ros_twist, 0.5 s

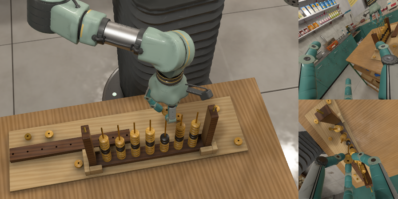R 526 -180 1070, 0 0 -100, 38 -92 0, 21, tips 0 -18 146, 16 9 146, -16 10 146. L 463 328 1140, 67 -74 -7, -74 -67 -4, 142, tips 0 82 147, 71 -41 147, -71 -41 147. Camera 1042 -401 2013, -50 17 -85, 31 95 0

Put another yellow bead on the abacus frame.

right_twist: {linear: {x: 0.001, y: 0.000, z: -0.055}, angular: {x: 0.00, y: 0.00, z: 0.00}}
right_gripper: {position: 0.006}
right_thumb: {thumb_x: 0.000, thumb_y: 0.000, thumb_z: 0.000}
right_index: {index_x: 0.000, index_y: 0.000, index_z: 0.000}
right_middle: {middle_x: 0.000, middle_y: 0.000, middle_z: 0.000}
left_twist: {linear: {x: 0.000, y: 0.000, z: 0.000}, angular: {x: 0.00, y: 0.00, z: 0.00}}
left_gripper: {position: 0.142}
left_thumb: {thumb_x: 0.000, thumb_y: 0.000, thumb_z: 0.000}
left_index: {index_x: 0.000, index_y: 0.000, index_z: 0.000}
left_middle: {middle_x: 0.000, middle_y: 0.000, middle_z: 0.000}
